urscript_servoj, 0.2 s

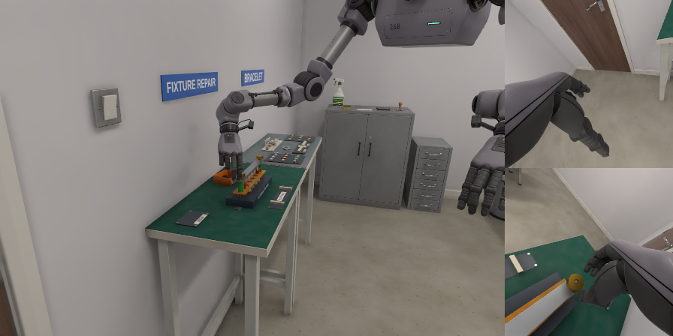R joints 26 14 60 47 -74 -73, 551 -301 121, 0 0 -100, 50 87 0, 35, tips 15 22 124, 23 72 125, 5 72 125, -11 40 66, -27 37 59. L joints -20 22 121 13 -63 12, 381 347 206, 0 0 -100, -100 0 0, 96, tips 15 12 123, 26 -105 124, 5 -106 125, -16 -106 122, -40 -102 103. Torso joints 680. Base. Camera 1158 558 476, -59 -75 -30, -79 62 1
servoj([0.4598, 0.2400, 1.0501, 0.8269, -1.2948, -1.2684]) # right
rq_move(162) # right
set_thumb([0.015, 0.022, 0.124]) # right
set_index([0.023, 0.072, 0.125]) # right
set_middle([0.005, 0.072, 0.125]) # right
set_ring([-0.011, 0.040, 0.066]) # right
set_little([-0.027, 0.037, 0.059]) # right
servoj([-0.3451, 0.3822, 2.1111, 0.2323, -1.0978, 0.2171]) # left
rq_move(0) # left
set_thumb([0.015, 0.012, 0.123]) # left
set_index([0.026, -0.105, 0.124]) # left
set_middle([0.005, -0.106, 0.125]) # left
set_ring([-0.016, -0.106, 0.122]) # left
set_little([-0.040, -0.102, 0.103]) # left
set_torso([0.680])
set_base([0.000, 0.000, 0.0000])

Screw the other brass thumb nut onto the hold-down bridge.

servoj([0.3718, 0.2616, 1.1785, 0.8453, -1.3159, -1.2278]) # right
rq_move(161) # right
set_middle([0.005, 0.073, 0.125]) # right
set_little([-0.027, 0.038, 0.059]) # right
servoj([-0.3438, 0.3817, 2.1106, 0.2315, -1.0983, 0.2165]) # left
set_base([0.000, 0.000, -0.0004])
